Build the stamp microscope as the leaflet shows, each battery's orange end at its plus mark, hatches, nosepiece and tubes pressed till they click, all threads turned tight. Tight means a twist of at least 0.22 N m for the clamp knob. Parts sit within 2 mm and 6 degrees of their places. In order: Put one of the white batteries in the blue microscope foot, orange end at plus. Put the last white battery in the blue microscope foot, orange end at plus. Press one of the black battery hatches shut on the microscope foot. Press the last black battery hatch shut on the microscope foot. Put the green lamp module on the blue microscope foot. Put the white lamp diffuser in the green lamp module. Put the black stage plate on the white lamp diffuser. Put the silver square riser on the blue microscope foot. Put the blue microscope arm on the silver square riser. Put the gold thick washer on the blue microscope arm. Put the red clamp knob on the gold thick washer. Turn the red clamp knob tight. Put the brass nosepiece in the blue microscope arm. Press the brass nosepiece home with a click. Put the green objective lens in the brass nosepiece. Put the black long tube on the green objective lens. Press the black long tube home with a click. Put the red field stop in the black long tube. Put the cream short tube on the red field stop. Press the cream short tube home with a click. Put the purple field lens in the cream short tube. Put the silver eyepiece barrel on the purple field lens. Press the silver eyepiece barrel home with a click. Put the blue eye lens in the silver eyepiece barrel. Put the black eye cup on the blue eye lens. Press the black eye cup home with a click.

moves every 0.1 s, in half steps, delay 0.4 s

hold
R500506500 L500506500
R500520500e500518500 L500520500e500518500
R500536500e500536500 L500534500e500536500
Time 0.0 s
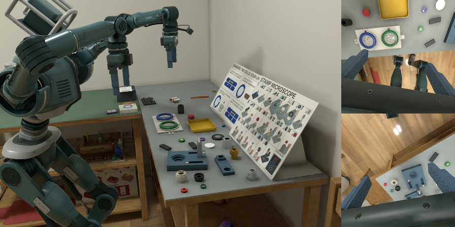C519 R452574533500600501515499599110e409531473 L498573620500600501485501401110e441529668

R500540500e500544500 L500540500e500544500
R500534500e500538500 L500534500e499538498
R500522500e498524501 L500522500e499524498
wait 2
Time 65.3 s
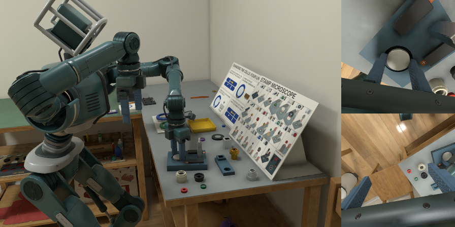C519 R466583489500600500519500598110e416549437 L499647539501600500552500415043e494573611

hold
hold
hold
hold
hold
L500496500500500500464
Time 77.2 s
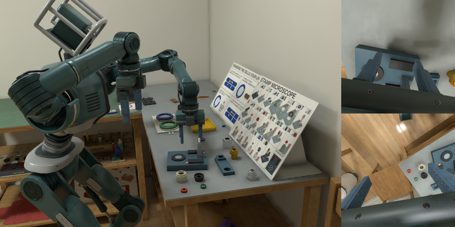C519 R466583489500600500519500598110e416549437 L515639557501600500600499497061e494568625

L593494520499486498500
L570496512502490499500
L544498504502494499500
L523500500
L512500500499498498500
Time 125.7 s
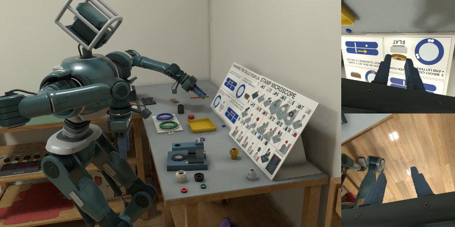C519 R456618496500600500497500400047e388567465 L537629673573564477531499595027e435581727

L486490381498536501500
L486490381500536500500
L488490384500538500500
L487488383500538500500
L488488384500536500500
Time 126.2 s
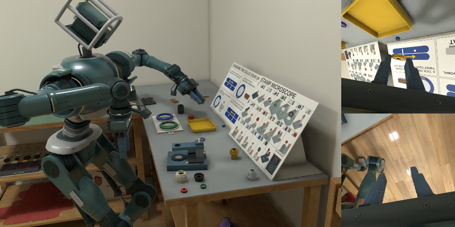C519 R456618496500600500497500400047e388567465 L532626641560565453561500579027e452580725

L489488383499536498500
Re501500502 L489490386498536501500e588488432
L488488384498536501500e585482420
L488488384500536500500
L486488385499536498500
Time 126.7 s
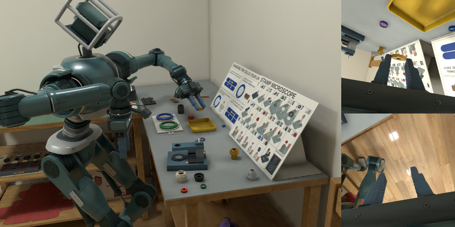C519 R456618496500600500497500400047e388567465 L528623609541565436584500554027e477579714

L487490387499538498500
L488488389500536500500
L487488387500536500500
Re500502500 L490488388500536500500e540510391
L490490392498536501500e531516391
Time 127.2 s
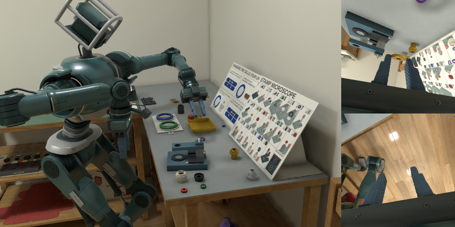C519 R456618496500600500497500400047e388566465 L524621578517565426597501522027e499576692

L488490400497532499500
L491502429499522498500
L496516465499512498500
L501518490
L502512496
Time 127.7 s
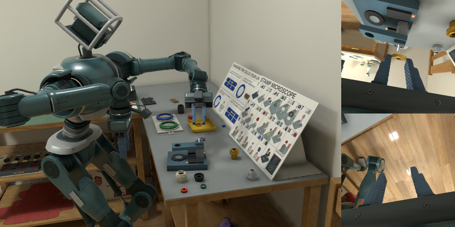C519 R456618496500600500497500400047e388566465 L520618548491565425599501488027e511579663

L501504497500500500500
hold
hold
hold
L502506499
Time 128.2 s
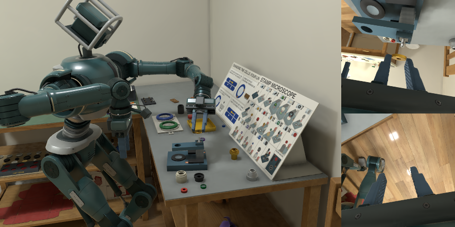C519 R456618496500600500497500400047e388566465 L519620538482564426597500477027e512583652

L503514498
L503516498
L503514498499498498500
hold
hold
hold
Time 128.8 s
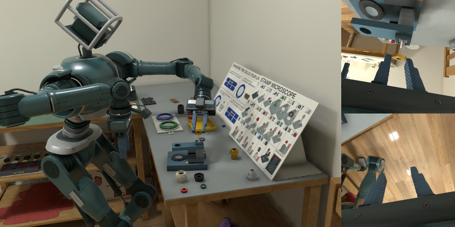C519 R456618496500600500497500400047e388566465 L519622537482565426597501477027e512584651

hold
L500510500
L500520500
L500522500
L500518500
L500512500
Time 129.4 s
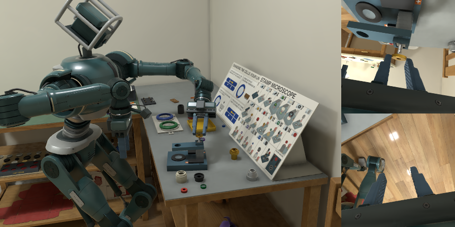C519 R456618496500600500497500400047e388566465 L520624537483564425598500478027e512585651

L500506500
hold
hold
L500500500
L500502500
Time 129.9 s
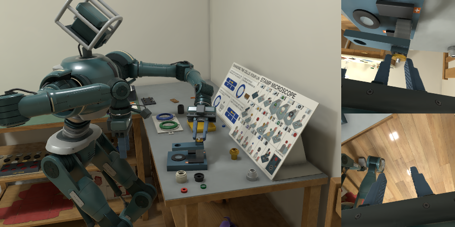C519 R456618496500600500497500400047e388566465 L520628537483564425598500478026e511587651

L500504500
L500506500
hold
L500504500
hold
L500504500
hold
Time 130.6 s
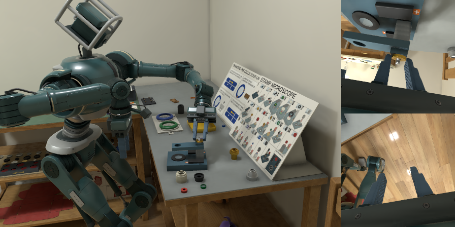C519 R456618496500600500497500400047e388566465 L520629537483564425598500478026e511587651

hold
L500504500500500500510
L500504500500500500507
hold
hold
hold
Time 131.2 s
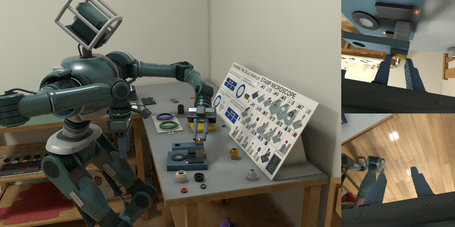C519 R456618496500600500497500400047e388566465 L520629537483564425598500478026e511588651

hold
L502480499500500500513
L500460504502498499500
L499458526506490499500
L500472551511480498500
L500490572515472498500
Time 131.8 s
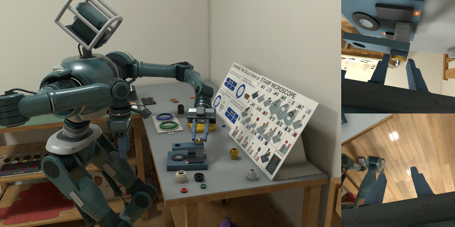C519 R456618496500600500497500400047e388566465 L520630537483564425598500478034e511588651

L500508583518468499500
L501516588517468502500e484454563
L502518590518466503500
L501518588518466503500
L499518589519466505500
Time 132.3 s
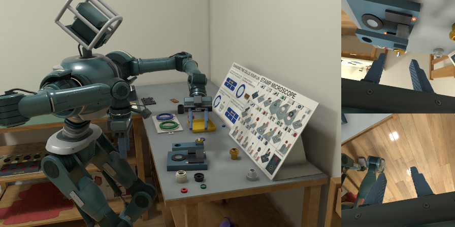C519 R456618496500600500497500400047e388566465 L520622549496571429600499494046e511577660

L497518590519466505500
L496518588519466505500
L497518590518466508500e475488545
L497516590517466509500e473488544
L496516591517466509500
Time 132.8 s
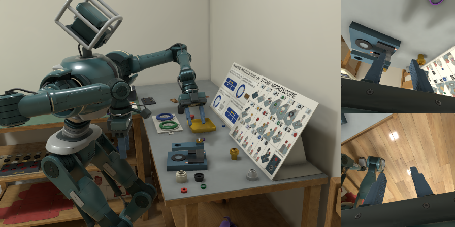C519 R456618496500600500497500400047e387566465 L520627573515581443597500525046e506568677

L494516589516466511500
L494516589516466511500
L494516589516466511500
L494518589514466512500
L494516589513468513500
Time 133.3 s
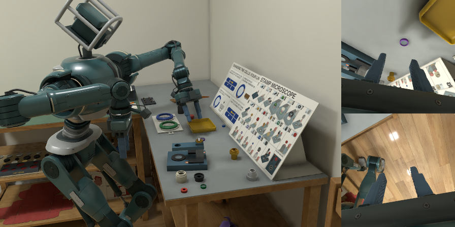C519 R456618496500600500497500400047e387567465 L520631598524590463584500554046e499566690

L493516590512466516500e460508542
L492516588512466516500
L492516588511466514500
L491514587509466516500
L491514587507466517500
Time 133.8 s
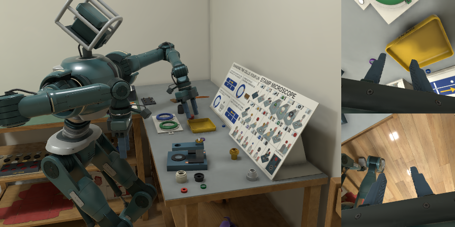C519 R456618496500600500497500400047e388567465 L518635622522596482563500578046e490569702

L491514587507468517500
L490514582506468518500
L493512574505470516500
L494512552504480511500
L495510531502488508500
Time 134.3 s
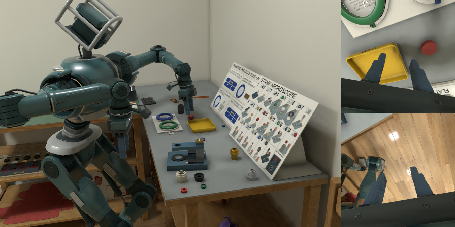C519 R456618496500600500497500400047e388567465 L516639645511599495535500594046e478574713

L497506515
L501504509501496502500
hold
hold
hold
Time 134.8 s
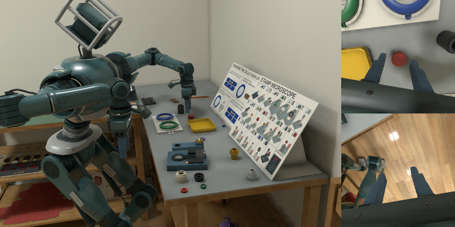C519 R456618496500600500497500400047e387567465 L515642660500600500516500599046e469579719

L511516498
L520534495
L517538497
L508532498499500498500
L504522500
L502512499
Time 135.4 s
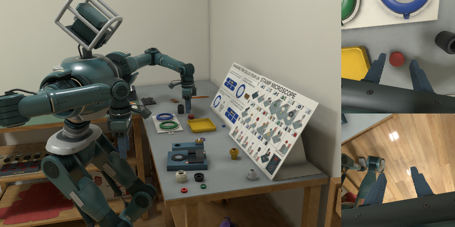C519 R456618496500600500497500400047e388567465 L515644661500600500515500599046e469579719

hold
hold
hold
L500500500500500500478
hold
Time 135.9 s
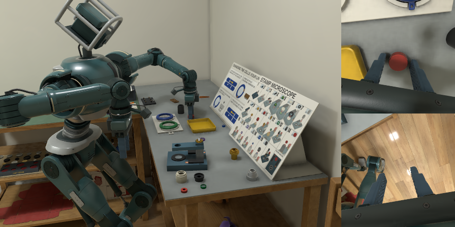C519 R456618496500600500497500400047e388567465 L518651660500600500515500599046e472579717

hold
hold
hold
hold
hold
hold
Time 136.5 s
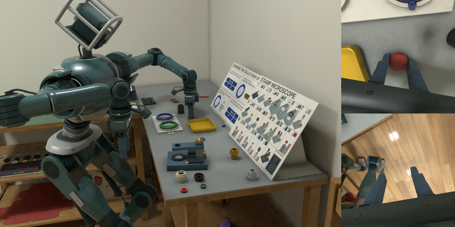C519 R456618496500600500497500400047e388567465 L518651660500600500515500599033e472579717

L500480500
L499458498500498500500
L499440482500488500500
L499436466500478500500e520480486
L499450452501470502500e534472480
L500468444501466502500e544474472
L499476440500462500500e543474470
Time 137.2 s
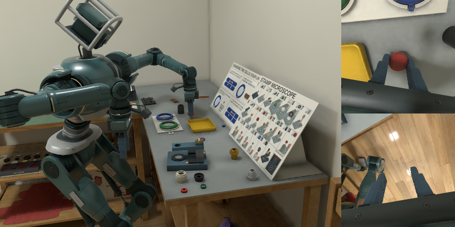C519 R456618496500600500497500400047e388567465 L518645660501600500513500599033e471578718

L499476440500462500500
L499476440498462501500
L499478440498462501500
L499478440500462500500
L499478440500462500500
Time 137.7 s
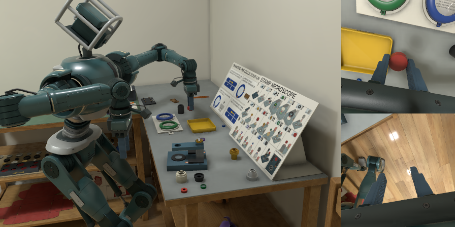C519 R456618496500600500497500400047e388566465 L518634646501600500483500599033e480572712

L499478440500462500500
L500478442498462501500
L500476442498462501500e528470453
L499476440499462498500
L498476441500462500500
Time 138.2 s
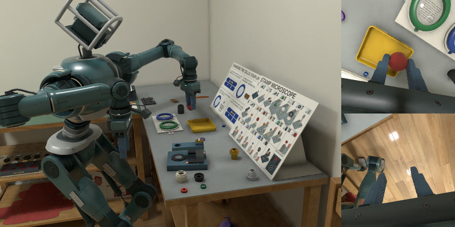C519 R456618496500600500497500400047e388567465 L517628629500600501450500586033e491565701

L499478440500462500500
L499478440500462500500
L499476440500462500500
L500478444500464500500
L498480450500468500500
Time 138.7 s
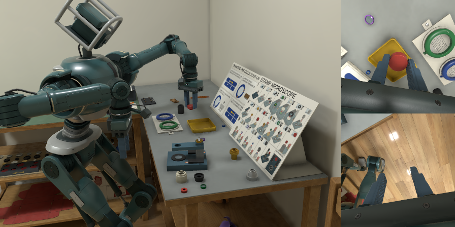C519 R456618496500600500497500400047e388567465 L517622613500600500423500563033e499558687

L499486463497476499500
L500490477497484499500
L500494488500492500500
L500498493
hold
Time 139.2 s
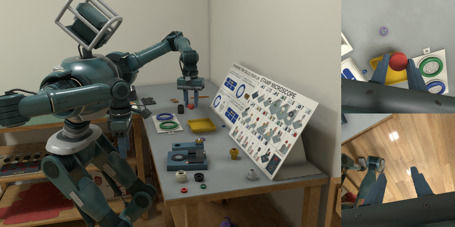C519 R456618496500600500497500400047e388567465 L516616599500600501406500535033e503553673

hold
hold
hold
hold
L498500501
hold
